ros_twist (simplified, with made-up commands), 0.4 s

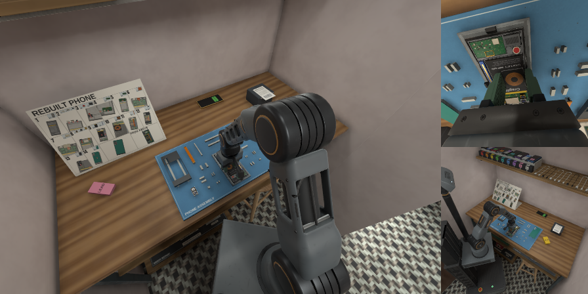R 414 209 38, 0 0 -100, -66 75 0, 38. Base. Head 10 53. Camera 13 179 696, 60 10 -80, 17 -99 0

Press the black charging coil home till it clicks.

twist: {linear: {x: -0.021, y: 0.024, z: 0.015}, angular: {x: 0.00, y: 0.00, z: 0.00}}
gripper: {position: 0.038}
cmd_vel: {linear: {x: 0.000, y: 0.000}, angular: {z: 0.000}}
head: {pan: 0.00, tilt: 0.00}
